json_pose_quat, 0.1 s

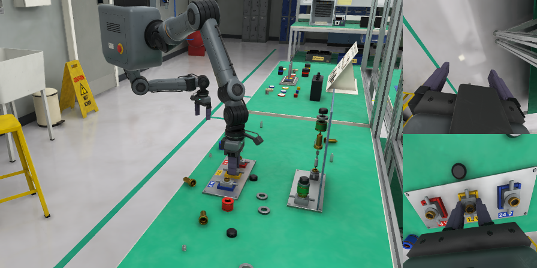R -24 -748 833, 0 0 -100, -85 -53 0, 30. L 461 41 704, 0 0 -100, 0 -100 0, 94. Base. Camera -853 -1607 1468, 57 72 -39, 78 -62 0
{"right": {"position": [-0.024, -0.748, 0.833], "rotation": [0.001, 0.874, -0.486, 0.001], "gripper": 0.030}, "left": {"position": [0.461, 0.041, 0.704], "rotation": [0.000, -1.000, 0.000, 0.000], "gripper": 0.094}, "base": [0.000, 0.000, 0.000]}

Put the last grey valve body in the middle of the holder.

{"right": {"position": [-0.024, -0.748, 0.832], "gripper": 0.045}}
